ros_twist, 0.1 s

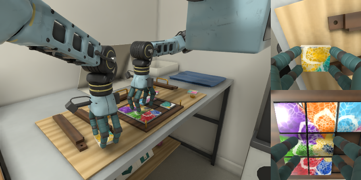R 324 37 49, 0 0 -100, 0 -100 0, 57, tips 19 -37 131, 19 36 131, -19 37 131, -19 -36 131. L 260 269 51, 0 0 -100, 97 -25 0, 44, tips 19 30 130, 19 -31 131, -19 -31 131, -19 30 131. Base. Camera -76 490 332, 65 -68 -34, -72 -69 -1

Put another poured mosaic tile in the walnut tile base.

right_twist: {linear: {x: -0.031, y: -0.207, z: 0.047}, angular: {x: 0.01, y: -0.01, z: -1.21}}
right_gripper: {position: 0.057}
right_thumb: {thumb_x: 0.000, thumb_y: 0.000, thumb_z: 0.000}
right_index: {index_x: 0.000, index_y: 0.000, index_z: 0.000}
right_middle: {middle_x: 0.000, middle_y: 0.000, middle_z: 0.000}
right_ring: {ring_x: 0.000, ring_y: 0.000, ring_z: 0.000}
left_twist: {linear: {x: -0.004, y: -0.242, z: 0.026}, angular: {x: 0.00, y: -0.01, z: 0.16}}
left_gripper: {position: 0.030}
left_thumb: {thumb_x: 0.000, thumb_y: 0.000, thumb_z: 0.000}
left_index: {index_x: 0.000, index_y: 0.000, index_z: 0.000}
left_middle: {middle_x: 0.000, middle_y: 0.000, middle_z: 0.000}
left_ring: {ring_x: 0.000, ring_y: 0.000, ring_z: 0.000}
cmd_vel: {linear: {x: 0.000, y: 0.000}, angular: {z: 0.00}}
